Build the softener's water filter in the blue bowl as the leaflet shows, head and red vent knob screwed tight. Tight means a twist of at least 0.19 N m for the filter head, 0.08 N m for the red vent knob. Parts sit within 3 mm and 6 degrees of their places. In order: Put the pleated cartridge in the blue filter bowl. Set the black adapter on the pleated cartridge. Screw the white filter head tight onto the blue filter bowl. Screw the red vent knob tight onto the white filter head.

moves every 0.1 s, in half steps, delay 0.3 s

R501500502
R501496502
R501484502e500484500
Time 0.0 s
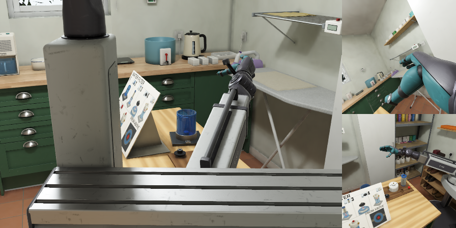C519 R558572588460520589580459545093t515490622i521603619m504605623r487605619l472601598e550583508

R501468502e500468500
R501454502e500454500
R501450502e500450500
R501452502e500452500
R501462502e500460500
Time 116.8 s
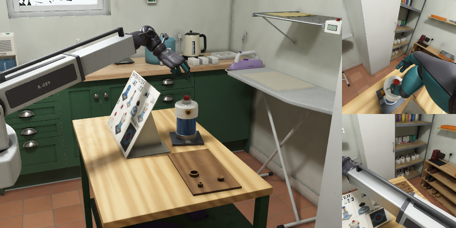C519 R515594641534591525570493429045t515518622i524577623m506578623r491532578l482532570e460557626

done
